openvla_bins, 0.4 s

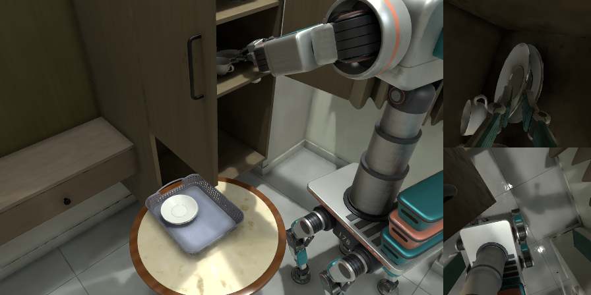R 632 -439 1300, 0 78 63, 88 -30 37, 144. L 84 -450 1666, -56 -12 82, 42 81 41, 15. Camera 1588, 0 -78 -63

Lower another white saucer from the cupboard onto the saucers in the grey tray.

128 128 128 128 128 128 255 126 128 128 124 148 157 27
